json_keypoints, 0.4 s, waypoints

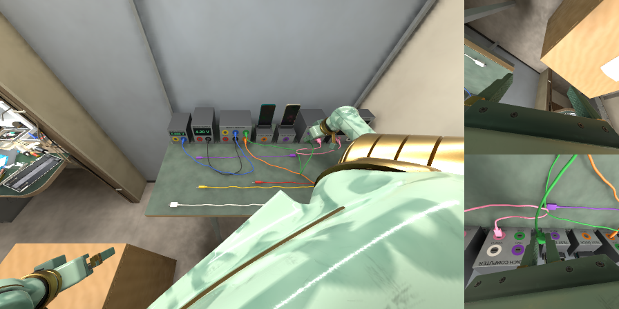R 267 -666 125, 39 -13 -91, 34 94 1, 16. L 373 239 144, 40 -9 -91, 19 98 -1, 110. Base. Head -40 51. Camera 96 -49 660, 48 -40 -78, -64 -77 0
{"right": {"points": [220.4, -650.7, 234.0, 260.8, -683.2, 124.4, 272.8, -649.5, 124.7]}, "left": {"points": [324.9, 249.2, 253.6, 385.4, 302.6, 143.5, 360.6, 175.0, 144.7]}, "base": [0.0, 0.0, 0.000], "head": [-0.691, 0.894]}

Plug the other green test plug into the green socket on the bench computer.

{"right": {"points": [218.9, -687.1, 191.9, 254.0, -723.3, 82.6, 265.4, -706.9, 82.7]}, "left": {"points": [325.0, 250.5, 253.3, 385.9, 302.7, 142.9, 360.2, 175.3, 145.0]}, "base": [-0.1, 0.0, 0.000]}
